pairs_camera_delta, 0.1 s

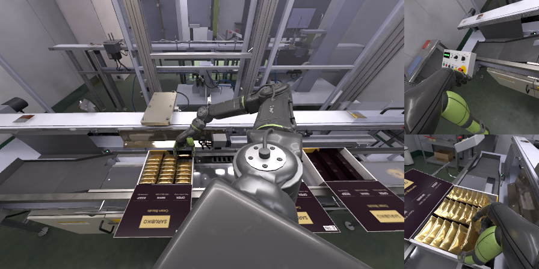R -88 101 667, 1 97 25, -100 0 2, 45, tips 15 6 124, 15 88 125, 6 44 68, -10 41 61, -21 40 55. L -497 221 148, 0 71 71, 83 40 -40, 96, tips 15 12 123, 21 -106 124, 4 -106 125, -13 -107 122, -28 -104 102. Base. Head -56 45. Camera 621, 0 -71 -71

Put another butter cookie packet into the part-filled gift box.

R: position x=+1 y=+3 z=+4 grip=-14 thumb thumb_x=+0 thumb_y=+4 thumb_z=+0 index index_x=-1 index_y=-4 index_z=+0 middle middle_x=+0 middle_y=+0 middle_z=+0 ring ring_x=+0 ring_y=+0 ring_z=+0 little little_x=+0 little_y=+0 little_z=+0 | L: position x=+0 y=+0 z=+0 rotation rx=+0.0 ry=+0.1 rz=+0.0 | base forward=+0 left=+0 turn_left=+0.0 | head pan=+0.2 tilt=+0.0
